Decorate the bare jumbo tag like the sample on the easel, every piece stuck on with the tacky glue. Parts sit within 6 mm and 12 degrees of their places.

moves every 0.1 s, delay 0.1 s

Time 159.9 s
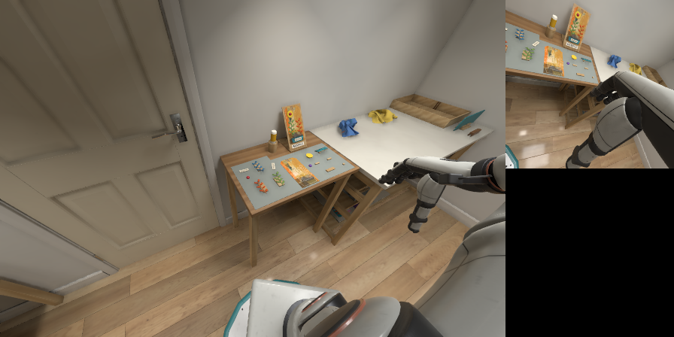C544 R605603322500600500512500599136t521485675i530648677m506649678r482650673l460647646e516538239

hold
B501497503
B503490509
B505480518
B508470527
B511461536
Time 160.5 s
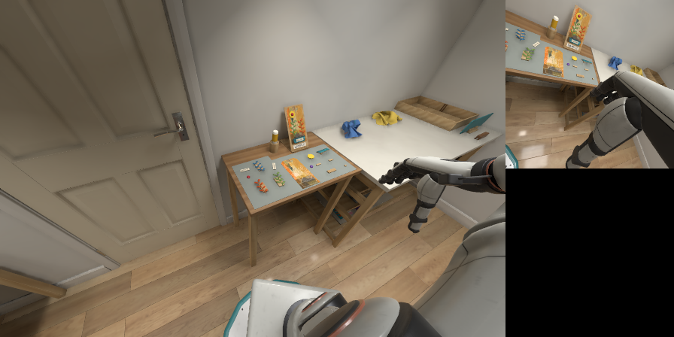C544 R607603325500600500510500599136t521484675i530648677m506649678r482650673l460647646e518539240

B514453543
B516447550
B518442554
B519439558
B520436560
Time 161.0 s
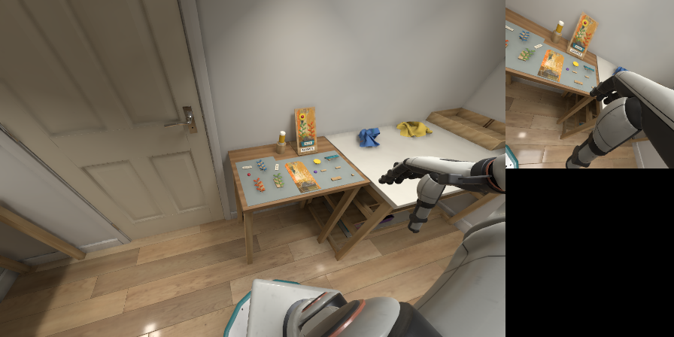C544 R609602327500600500509500600136t521484675i530648677m506649678r482650673l460647646e519538241

B520436560
B520435560
B519438558
B518441556
B517447550
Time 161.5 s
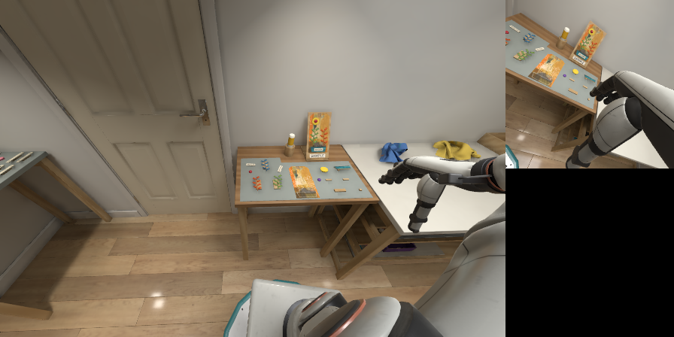C543 R607599325500600500509500600136t521484675i530648677m506649678r482650673l460647646e516535240

B514454543
B511462535
B508471528
B506480519
B503489510
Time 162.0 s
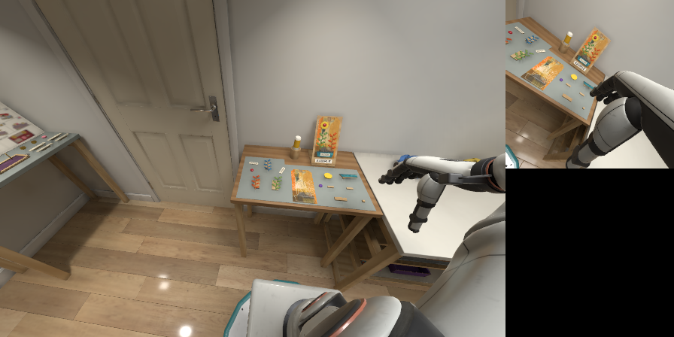C543 R608601328499600500510500600136t521484675i530648677m506649678r482650673l460647646e519537243

hold
hold
hold
hold
hold
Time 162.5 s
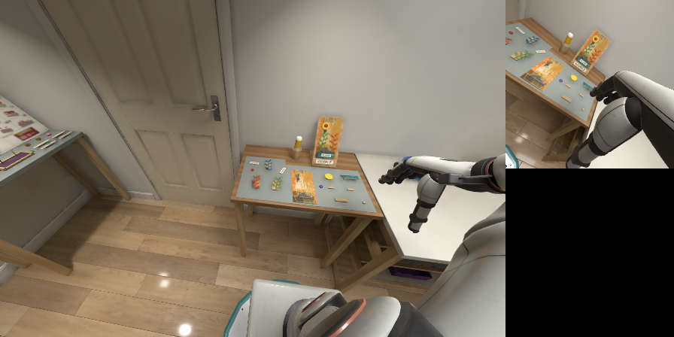C543 R608601327500600500510500599136t521484675i530648677m506649678r482650673l460647646e520537243

hold
Ri501500500m501500500r500485502l500497502
Ri503500500m502500500r501441491l502469509
Ri503500500m503500500r502418458l509424494
Rr503434425l510416453
Rr502473443l505453435
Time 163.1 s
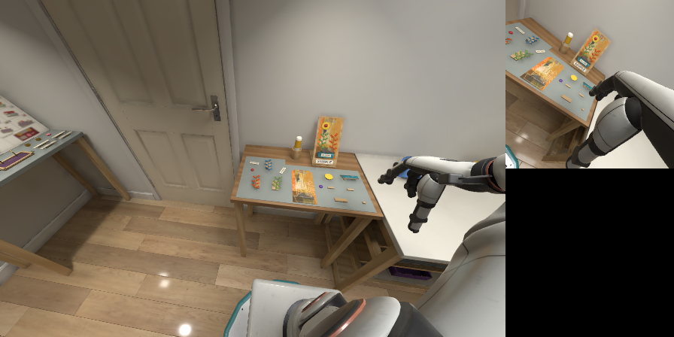C543 R608601327500600500510500599136t521485675i533648677m508649678r484570643l467583648e520537243

Rr501495474l502490452
Rr501500496l500500485
Ri501498501r501500493l501500494
R498501506500501500500t500506501i501491501m500494500
R494502516500503500500t500511502i500486501m500488500
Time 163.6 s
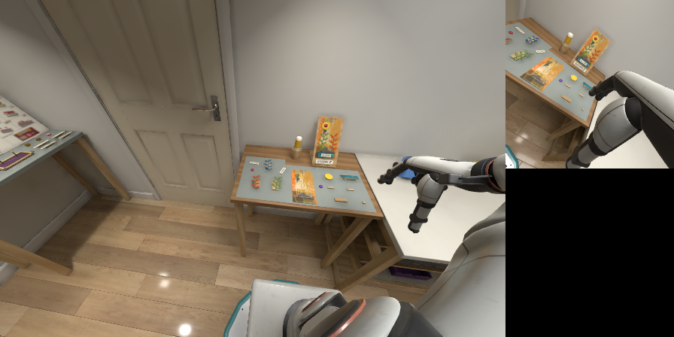C543 R608601327500600500510500599136t521484675i533648677m509649678r486557598l470554588e520537243

R489503529500505500500t500512501i500489500m500488500
R485505539500507500500t500512500i500490500m500488500
R483506546501508499500t500510500i500489500m500488500
R482506549501508499500t500511500i500490500m500488500
R480505550502509500500t500511500i500490500m500488500
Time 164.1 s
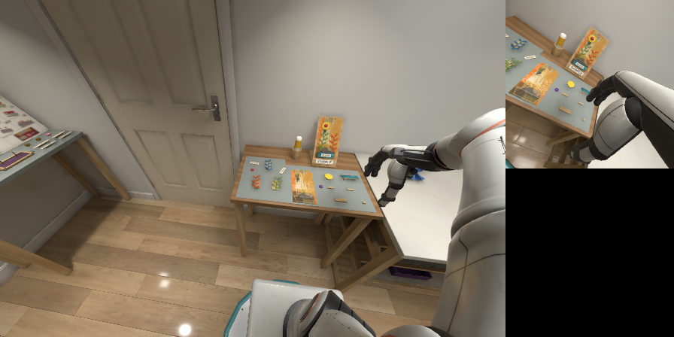C543 R602603344499600499521501598105t522502677i534627678m509630678r486557594l470555585e526536239

R480506551502509500500t500510500i500489500m500488500
R481506551502509499500t500510500i500489500m500488500
R481506551502508499500t500509500i500489500m500488500
R480506550502508500500t500509500i500495500m500495500
R481506550502509500500t500510500i500495500m500495500
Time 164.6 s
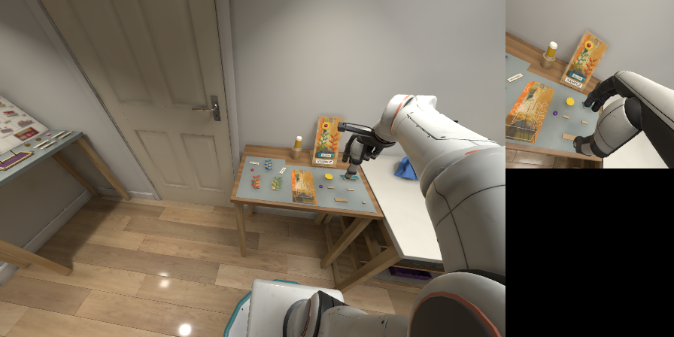C543 R591606370500600499537501593070t522519677i534610678m509610678r486557594l470555585e539533246

R481506551502509499500t500501500m500498500l500500499
R481506550502509499500t500503499i500494499m500494499r499501497l500501497
R480506551502509500500t500503500i500499500m500498500r499500500l500500501
R481507551501509500500t500504500i500499500m500499500r499500500l500500501
R482507549501508500500t500501500i500501500r500500501
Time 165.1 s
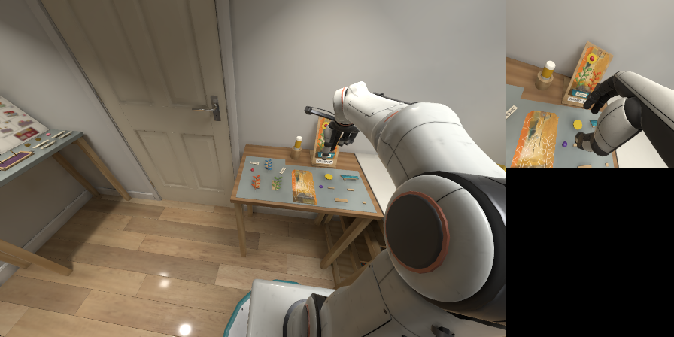C543 R579610400500600499553501585054t522528677i534603678m509603678r486557593l470556584e547532266

R481506549501508500500i500501500m500501500
R481505549502509500500
R482506549502509499500
R482506548501508499500
R483506546501508500500t500501500
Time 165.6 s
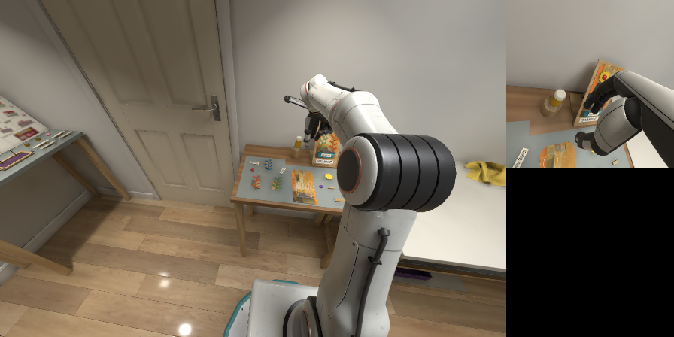C543 R569614427500600499567501575055t522528676i534604678m509604678r486557594l470556584e547540293

R486504538501507500500
R490503526501505500500
R495501514
R498500505
hold
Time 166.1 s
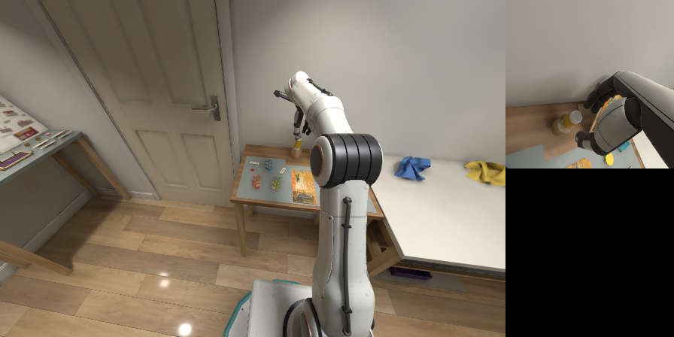C543 R563616442500600499573501568054t522529676i534604678m509604678r486557594l470556584e544552312

R500498499501500500500
hold
R499502504
R497508511501500500500
R496516512
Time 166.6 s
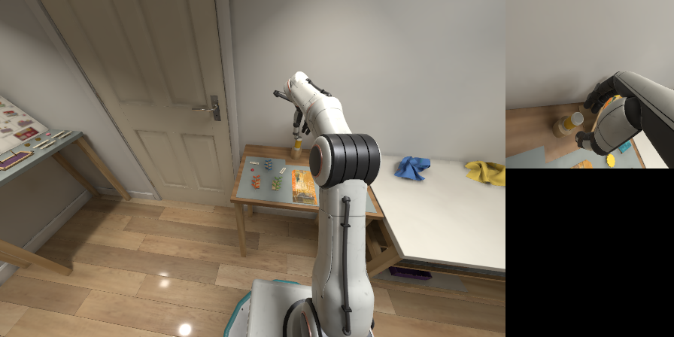C543 R562617444500600500573500568054t522529676i534604678m509604678r486557594l470556584e544552313

R497523507
R500524502
R501521499
R501513498
R500505499
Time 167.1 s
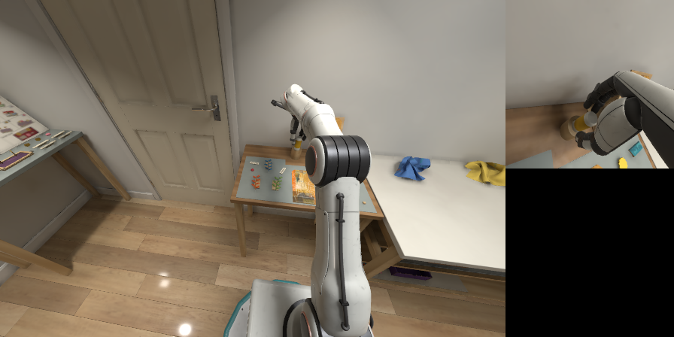C543 R561628446500600500573500568054t522529676i534604678m509604678r486557594l470556584e543555317

hold
Ri500499500
Rt500506500i500493500m500494500
Rt500511500i500488500m500489500
Rt500511500i500487500m500488500
Rt500510500i500487500m500488500
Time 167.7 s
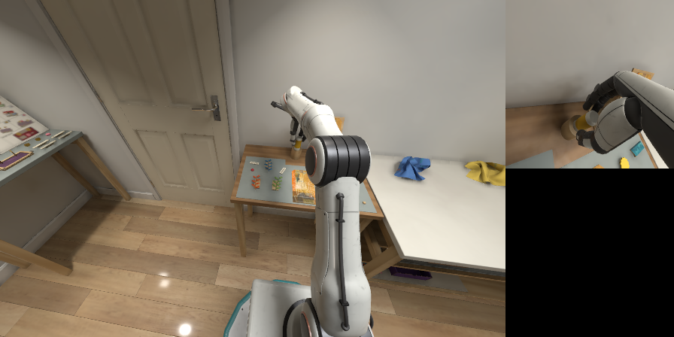C543 R561630447500600500573500568041t522535677i534597678m509598678r486557594l470556584e543556317

Rt500510500i500494500m500494500
Rt500499500i500499500m500500499
Rt500501499i500499499m500498499r500500499l501500499
Rt500505498i499496499m500495498r500500496l501500496
Rt500504499i499498499m500497499
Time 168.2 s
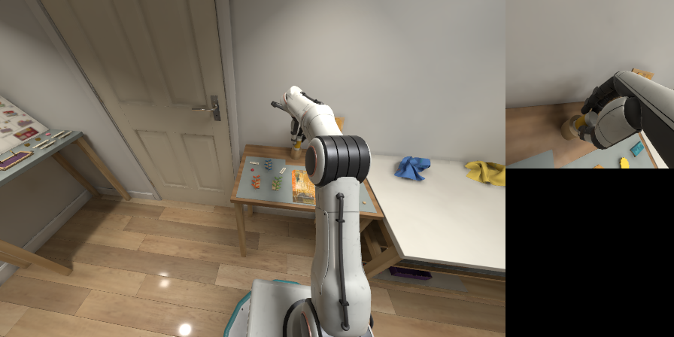C543 R561629447500600500573500568026t522542677i534587678m509591678r486557594l470556584e543556317

Rt500504499r500500496l501501496
Rt500505499r500500496l501501496
Rt500506499i500497500m500496499r500501496
Rr500501496l500501497
Rr500501496l500501497
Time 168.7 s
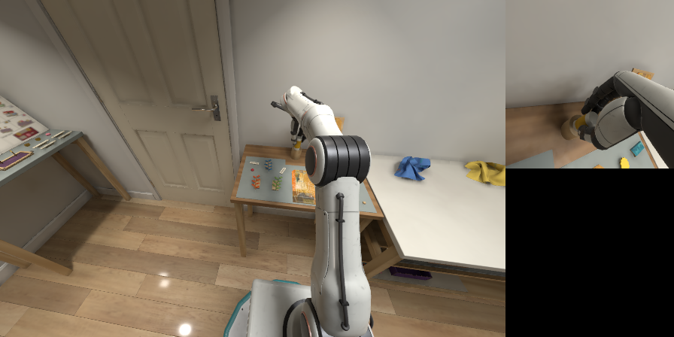C543 R561630447500600500573500568024t522543676i533586678m509590678r486557587l470557578e543556317

hold
R501498498r500501497l500501498
hold
Rr499502498l500501499
hold
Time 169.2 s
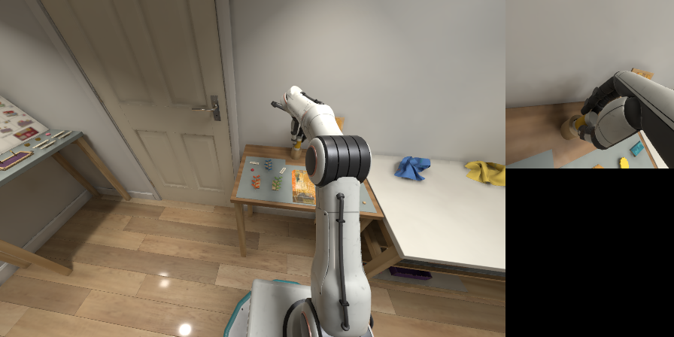C543 R561629446500600500573500568024t522542677i534585678m509590678r486558582l469559574e543555316

hold
R500489499
R501479499
R501472499t500507498r500502499
R501471498l500500499
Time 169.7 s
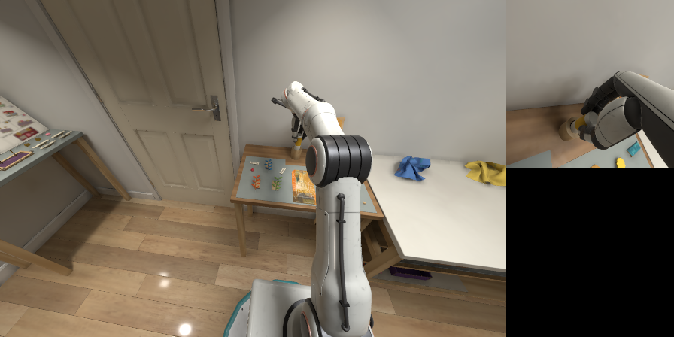C543 R561624446500600501573499568024t522542677i534585678m509590678r486560581l469559573e543555316

R501471496i500497498m500495498
R500473492t500508498i499496498
R498482479t500509498m500494498r500500499
R496493466
R496505456
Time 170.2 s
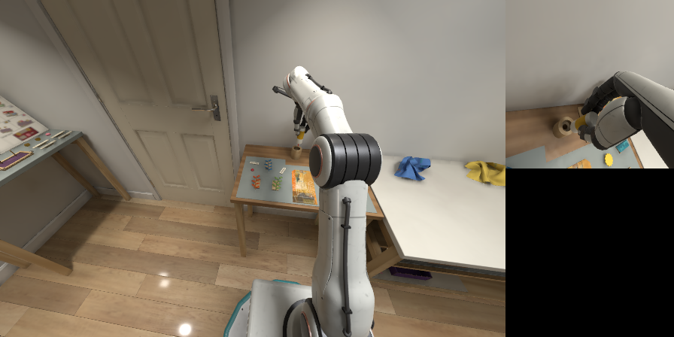C543 R561612442500600501573500568023t522543676i533585677m509590678r486561580l468559572e543551312

R496513454
R496519455
R496522457
R496522459
R497521462
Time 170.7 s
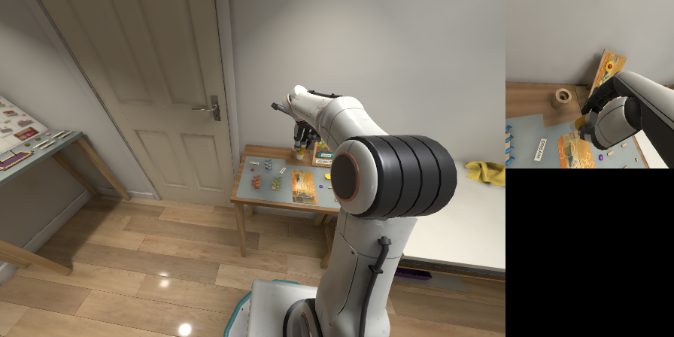C543 R559621417500600501573499568023t522543676i533585677m509589678r486561579l468559572e543538290

R498518474
R499516486
R500508495t500508498i500497500m500495498
R501503498t500507498i500498499
R501502500t500508498i500497499
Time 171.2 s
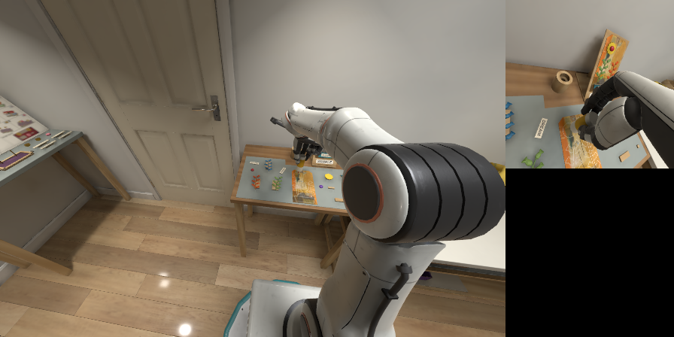C543 R558629407500600501573499568023t522543676i534585678m509590678r486561579l468559572e543535281

R500504500t500506499i500499500m500496499
R500505499
R500504498
R500497497i499498499m499495498
R498489493t501507498i499497499
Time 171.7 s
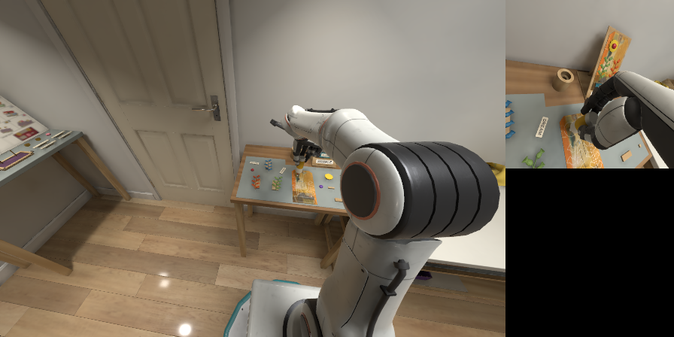C543 R558632407500600500573500568024t522543677i534586678m509590678r486561579l468559572e543536282

R493489484t501509498m500494498
R489495475m500494498
R489499475i500496499
R492501482
R497501491
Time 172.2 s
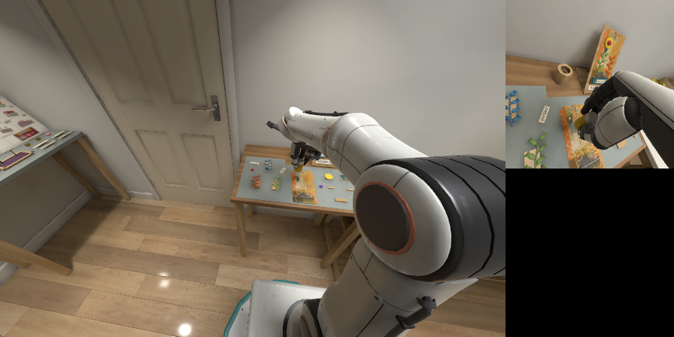C543 R554629398500600501573499568023t522543676i534585678m509589678r486561579l468559572e543534274

hold
R500499499
hold
hold
R501499500
R501500500
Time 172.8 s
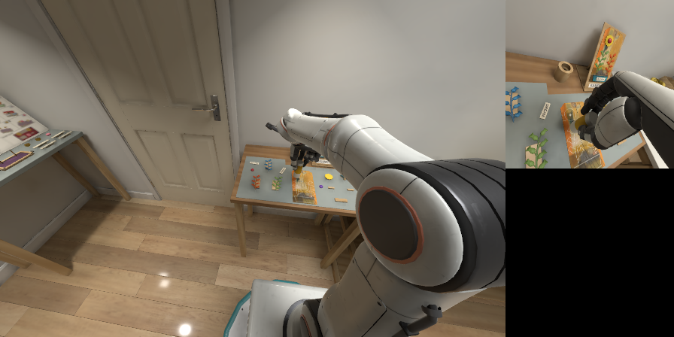C543 R553629396500600501573500568023t522543677i534585678m509589678r486561579l468559572e543533272

R501502500
R501505500
R501506499
R501504499
R503497499
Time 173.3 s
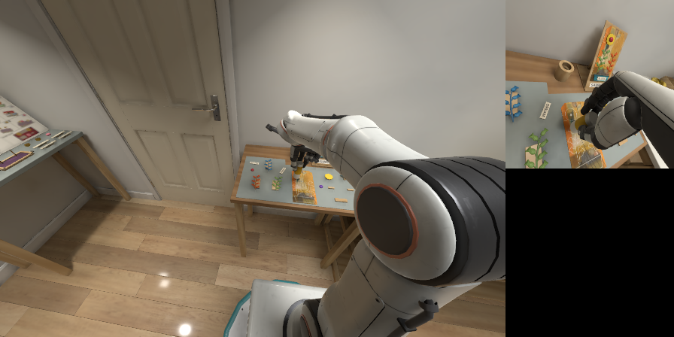C543 R553631397500600500573500568023t522543677i534585678m509589678r486561579l468559572e543533273

R506490499
R512490500
R517495500
R517499500
R513500500
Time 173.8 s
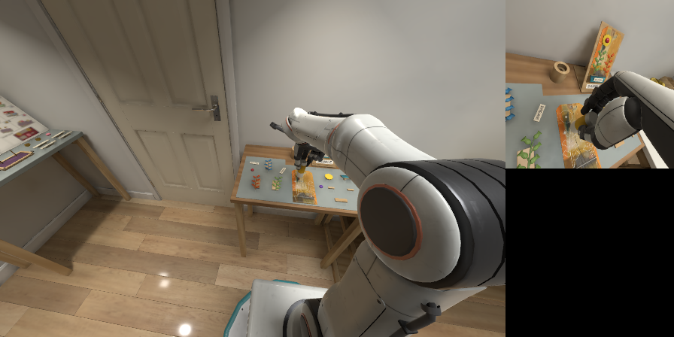C543 R558629397500600500573500568023t522543677i534585678m509589678r486561579l468559572e544533272

R507503499
R502505499
R501506499
R501504499
R502497498
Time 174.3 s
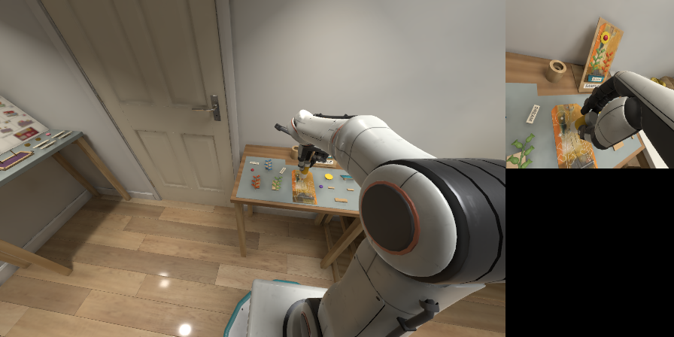C543 R561631397500600500573500568023t522543677i534585678m509589678r486561579l468559572e544533273

R504490497
R510491494
R514497492
R511502494
R504505497
